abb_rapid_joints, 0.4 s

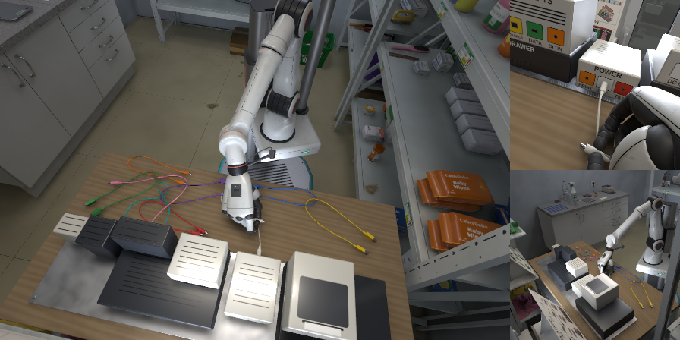R joints 43 2 129 54 38 -71, 516 -214 -3, 18 35 -92, 91 -42 1, 0, tips 25 59 152, 26 85 154, 9 62 95, -14 58 85, -30 58 76. Torso joints 343. Base. Camera 843 -350 810, -54 18 -82, 23 97 5
MoveAbsJ [43.3,1.6,129.0,54.0,38.2,-71.0], vmax, fine, tool0;
g_MoveTo 0.0;
Set_thumb [25.2,58.5,151.9];
Set_index [25.6,85.2,153.9];
Set_middle [9.1,61.6,94.8];
Set_ring [-13.7,58.1,84.7];
Set_little [-30.1,57.7,76.3];
Set_torso [342.6];
Set_base [0.0,0.0,0.0];

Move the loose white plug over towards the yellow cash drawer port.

MoveAbsJ [41.5,-0.4,129.7,53.7,38.0,-70.4], vmax, fine, tool0;
g_MoveTo 0.4;
Set_thumb [26.0,68.6,147.3];
Set_index [27.1,73.2,150.0];
Set_middle [9.2,62.6,89.2];
Set_ring [-14.3,60.4,80.3];
Set_little [-30.4,59.1,72.3];
Set_base [-0.3,-0.1,0.0];
